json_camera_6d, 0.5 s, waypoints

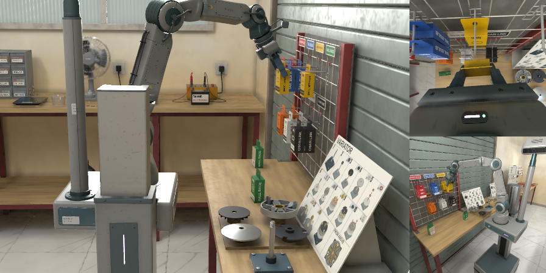R 273 -227 1898, 49 83 28, 13 24 -96, 53. Base. Camera 674, 1 -97 -24
{"arm": {"position": [0.273, -0.227, 1.898], "rotation": [0.863, -0.504, -0.008, 0.133, 0.242, -0.961], "gripper": 0.053}, "base": [0.000, 0.000, 0.000]}

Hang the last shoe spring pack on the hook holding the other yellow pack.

{"arm": {"position": [0.284, -0.233, 1.901], "rotation": [0.869, -0.490, -0.063, 0.066, 0.241, -0.968], "gripper": 0.050}, "base": [0.000, 0.000, 0.000]}
